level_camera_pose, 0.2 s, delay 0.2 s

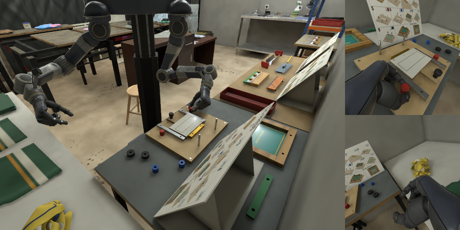R -434 421 583, 82 57 7, 8 0 -100, 25, tips 15 19 124, 15 74 125, 7 44 74, -10 40 66, -22 39 60. L 97 518 794, -68 70 -23, -33 -2 94, 8, tips 15 -31 124, 15 -62 125, 7 -45 63, -10 -43 55, -22 -41 50. Base. Camera 561, -1 58 82, 100 1 0
R392605396582557507508500400025t500500500i500500500m500500500r500500500l500500500 L524630448432570477467498594008t500500500i500500500m500500500r500500500l500500500 B500500500

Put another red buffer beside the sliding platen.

L524632448432570477466498594000t501486496i502512496
